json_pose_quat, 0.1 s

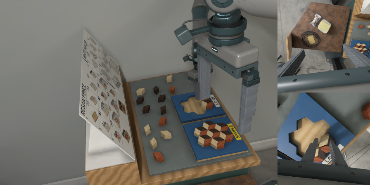R 291 -449 65, 0 0 -100, -97 -26 0, 39. L 646 197 549, 0 0 -100, 0 -100 0, 128. Base. Camera 965 610 955, -26 -79 -56, -91 39 -13
{"right": {"position": [0.291, -0.449, 0.065], "rotation": [0.000, -0.794, 0.608, 0.001], "gripper": 0.039}, "left": {"position": [0.646, 0.197, 0.549], "rotation": [0.000, -1.000, 0.000, 0.001], "gripper": 0.128}, "base": [0.000, 0.000, 0.000]}

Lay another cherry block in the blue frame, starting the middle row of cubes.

{"right": {"position": [0.292, -0.449, 0.065]}, "left": {"position": [0.646, 0.197, 0.550]}}
